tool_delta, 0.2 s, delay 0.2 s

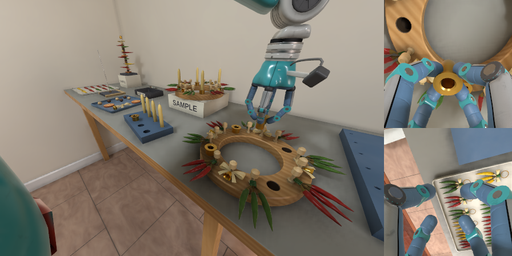R 426 -11 -71, -1 100 -1, 98 1 -18, 40, tips 0 -27 123, 26 0 123, 0 27 123, -27 0 123. L 178 130 297, -1 100 1, -61 0 -79, 19, tips 0 17 123, 16 0 123, 0 -16 123, -15 0 123. Base. Head 38 29. Camera 233, 0 48 88, 100 0 0

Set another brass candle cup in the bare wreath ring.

R500500500500500500501t500500500i500500500m500500500r500500500 L568484522501500507485t500492496i486501493m501512494r514501493 B500500500
